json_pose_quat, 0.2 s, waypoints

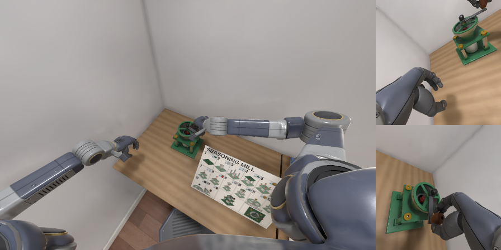R 496 -146 239, 9 -10 -99, 95 31 6, 21, tips 14 29 124, 24 64 125, 7 66 124, -10 43 56, -22 42 51. L 444 219 221, 0 -1 -100, -90 43 -1, 30, tips 15 -24 124, 24 -69 126, 6 -70 125, -10 -40 66, -21 -39 59. Base. Camera 108 -12 815, 61 -10 -79, -17 -99 0
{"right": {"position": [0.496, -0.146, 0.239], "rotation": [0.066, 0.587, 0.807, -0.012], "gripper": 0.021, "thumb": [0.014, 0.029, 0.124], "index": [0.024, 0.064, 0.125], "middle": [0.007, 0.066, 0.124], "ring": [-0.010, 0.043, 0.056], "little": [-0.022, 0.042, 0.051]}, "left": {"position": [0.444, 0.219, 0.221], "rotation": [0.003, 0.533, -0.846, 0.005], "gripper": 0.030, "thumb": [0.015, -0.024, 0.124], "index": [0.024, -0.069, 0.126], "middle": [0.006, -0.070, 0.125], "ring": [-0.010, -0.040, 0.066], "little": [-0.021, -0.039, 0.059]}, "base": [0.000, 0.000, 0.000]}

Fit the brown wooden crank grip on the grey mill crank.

{"right": {"position": [0.514, -0.159, 0.238], "rotation": [0.064, 0.588, 0.807, -0.009], "gripper": 0.006, "thumb": [0.015, 0.041, 0.121], "index": [0.023, 0.058, 0.123], "middle": [0.006, 0.061, 0.122], "ring": [-0.010, 0.042, 0.056], "little": [-0.021, 0.040, 0.053]}, "left": {"rotation": [0.006, 0.529, -0.849, 0.002], "gripper": 0.031, "index": [0.023, -0.070, 0.126], "middle": [0.006, -0.069, 0.125], "ring": [-0.010, -0.041, 0.066], "little": [-0.022, -0.040, 0.059]}}
